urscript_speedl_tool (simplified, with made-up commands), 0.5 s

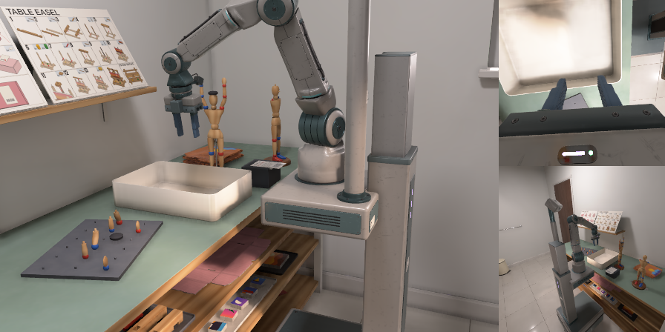R -201 305 1479, 7 99 13, 88 0 -47, 50. Base. Camera 564, -1 27 96, 100 3 0

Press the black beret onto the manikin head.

speedl(in_tool([-0.270, -0.048, 0.118, 0.01, -0.16, -0.11]), a=5)
rq_move(140)
set_base([0.000, 0.000, 0.000])
